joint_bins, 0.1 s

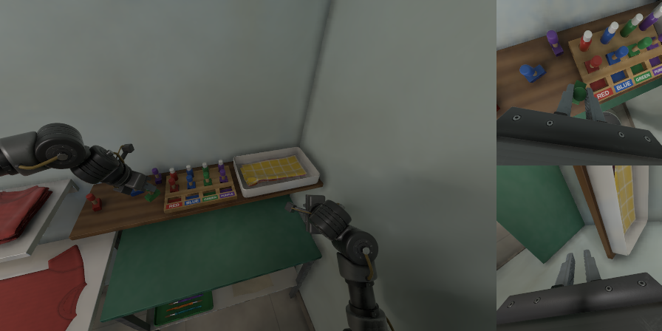R joints 11 2 -4 124 -40 -94 137, 534 -205 1084, 67 -4 -74, 74 -3 67, 18. L joints 92 58 -97 109 -61 -15 119, 579 347 1151, 44 -15 -89, -32 -95 0, 22. Torso joints 941. Base. Head 0 41. Camera 134 0 1644, 75 0 -66, 0 -100 0

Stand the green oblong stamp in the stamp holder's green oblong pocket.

128 128 128 128 128 128 128 43 127 124 129 126 129 131 121 37 128 128 128 128 128 128
